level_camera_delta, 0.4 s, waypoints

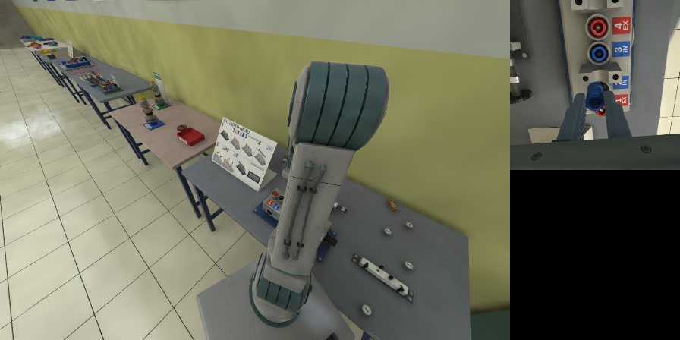R 151 553 463, 0 100 0, -64 0 -77, 20. Base. Head -29 45. Camera 779, 0 70 71, 100 0 0

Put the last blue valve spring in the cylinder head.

R475540510501503500480 B500500500
